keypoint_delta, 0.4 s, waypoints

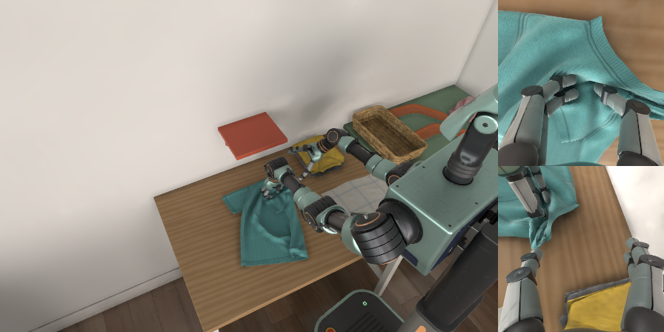R 178 1212 1116, -66 75 2, -23 -23 95, 125, tips 0 -68 148, 12 74 146, -12 74 146. L 64 1280 1012, -7 97 22, 91 -3 41, 24, tips 0 28 145, 12 -14 145, -12 -11 142. Base. Camera 1297, -2 74 68, 100 3 0

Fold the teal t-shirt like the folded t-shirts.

R506495508513500486497506493t500486494i500500500m500500500 L498520493479502487505499498t500488498i500500500m500496502 B500500500
